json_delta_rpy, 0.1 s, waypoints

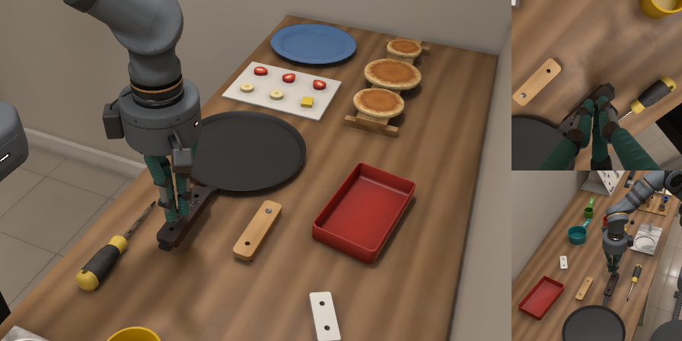R 428 160 95, 1 1 -100, -1 -100 -1, 10. Camera 758 -301 647, -30 70 -65, 91 40 1

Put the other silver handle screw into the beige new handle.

{"arm": {"position": {"x": 9.2, "y": 4.4, "z": 1.8}, "rotation": {"roll": 0.0, "pitch": 0.5, "yaw": -11.9}, "grip": 0.05}}
